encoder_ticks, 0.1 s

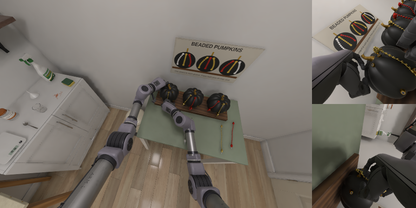R joints 12 -3 82 -140 35 54, 634 -96 914, 88 -23 -41, 22 97 -8, 10, tips 16 28 109, 22 62 107, 5 43 74, -11 40 66, -27 38 59. L joints 47 -11 32 -121 33 85, 746 -49 964, 53 -21 -82, -45 75 -48, 11, tips 16 -28 109, 23 -66 109, 5 -43 74, -11 -40 66, -27 -37 60. Torso joints 575. Base. Head 0 60. Camera 227 0 1592, 50 0 -87, 0 -100 0
2179,2012,2976,457,2448,2663,10,16,28,109,22,62,107,5,43,74,-11,40,66,-27,38,59,2582,1924,2409,674,2425,3015,11,16,-28,109,23,-66,109,5,-43,74,-11,-40,66,-27,-37,60,575,0,0,2048,2049,2730

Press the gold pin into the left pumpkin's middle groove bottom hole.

2194,2014,2950,466,2436,2650,11,16,28,109,22,65,111,5,43,74,-12,40,66,-27,38,60,2583,1923,2402,675,2423,3010,11,16,-28,109,22,-65,109,5,-43,73,-12,-40,65,-27,-37,60,575,0,0,2048,2049,2730
